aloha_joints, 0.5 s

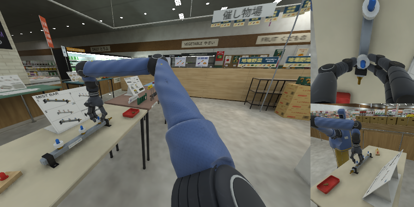R joints 127 43 -124 87 -84 27 109, 827 -411 87, 0 1 -100, 95 32 0, 26, tips 0 -25 176, 15 24 178, -15 23 177. Torso joints 459. Camera 107 -83 465, 52 -78 -35, -83 -56 0
[2.221, 0.743, -2.172, 1.518, -1.464, 0.468, 1.907, 0.17, 0.000, -0.025, 0.176, 0.015, 0.024, 0.178, -0.015, 0.023, 0.177, 0.459]

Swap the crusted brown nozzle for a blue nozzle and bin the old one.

[2.215, 0.747, -2.162, 1.521, -1.464, 0.460, 2.683, 0.07, 0.000, -0.010, 0.171, 0.015, 0.013, 0.174, -0.015, 0.014, 0.174, 0.462]
